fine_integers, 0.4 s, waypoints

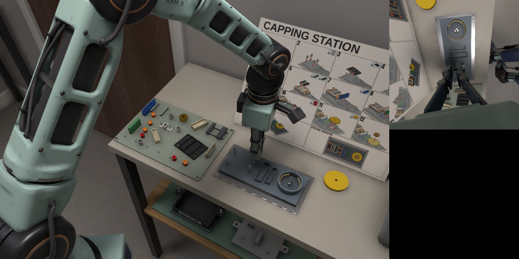R 349 -391 73, 0 0 -100, -91 42 0, 11. Base. Camera -205 -255 775, 67 1 -74, -5 -100 -6
34863,-39074,7289,-16872,26478,70,1052,0,0,0

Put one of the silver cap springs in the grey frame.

34844,-39066,6968,-16893,26464,75,758,14,0,2
